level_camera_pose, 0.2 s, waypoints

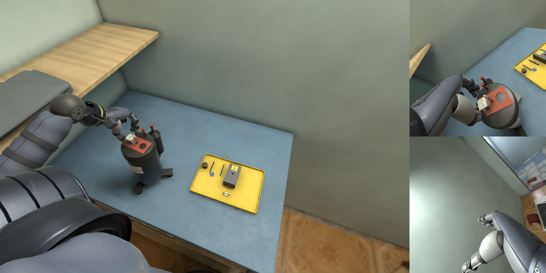R 488 -35 71, 20 6 98, 96 20 -21, 96, tips 15 -12 123, 21 106 124, 4 106 125, -13 107 122, -28 104 102. L -260 512 443, 5 100 -1, -42 1 -91, 34, tips 15 -22 124, 23 -72 126, 6 -71 125, -10 -41 66, -21 -39 59. Base. Head 31 50. Camera 1599, 0 76 65, 100 0 0
R622491268520506598596520479096t500500500i500500500m500500500r500500500l500500500 L435628361505600499458501409034t500500500i500500500m500500500r500500500l500500500 B500500500 E500500

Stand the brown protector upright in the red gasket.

L439619360504600502458504410034 E499500
